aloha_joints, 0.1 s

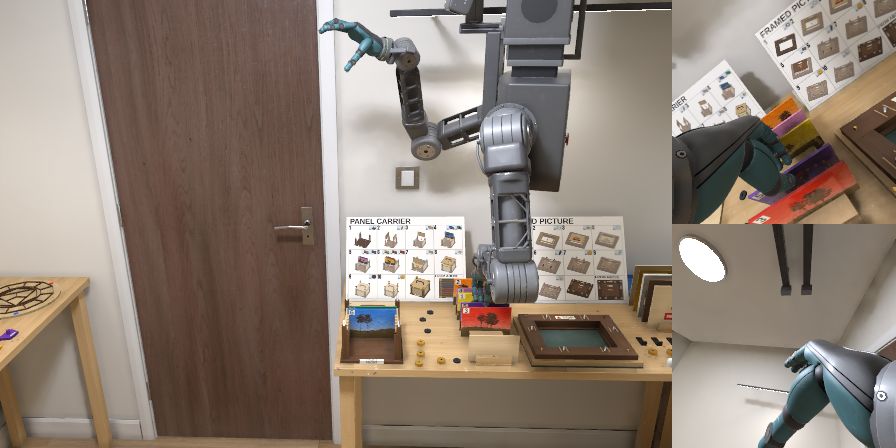R joints 61 7 -34 119 19 -56 50, 503 92 879, 53 77 -34, 48 6 88, 96, tips 15 -12 123, 21 106 124, 4 106 125, -13 107 122. L joints -11 28 -73 110 -5 -43 3, 92 -60 113, 1 0 -100, -29 96 -1, 12, tips 15 -33 124, 21 -60 125, 4 -61 125, -13 -61 122. Torso joints 699. Base. Camera -78 1636 992, 34 -87 -35, -94 -35 -3
[-0.198, 0.491, -1.272, 1.925, -0.095, -0.750, 0.058, 0.13, 0.015, -0.033, 0.124, 0.021, -0.060, 0.125, 0.004, -0.061, 0.125, -0.013, -0.061, 0.122, 1.061, 0.122, -0.591, 2.080, 0.334, -0.981, 0.874, 1.00, 0.015, -0.012, 0.123, 0.021, 0.106, 0.124, 0.004, 0.106, 0.125, -0.013, 0.107, 0.122, 0.699, 0.000, 0.000, 0.000]

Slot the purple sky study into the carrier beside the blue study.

[-0.197, 0.488, -1.271, 1.913, -0.096, -0.739, 0.058, 0.13, 0.015, -0.033, 0.124, 0.021, -0.061, 0.125, 0.004, -0.061, 0.125, -0.013, -0.061, 0.121, 1.061, 0.122, -0.591, 2.080, 0.334, -0.981, 0.874, 1.00, 0.015, -0.012, 0.123, 0.021, 0.106, 0.124, 0.004, 0.106, 0.125, -0.013, 0.107, 0.122, 0.699, 0.000, 0.000, 0.000]
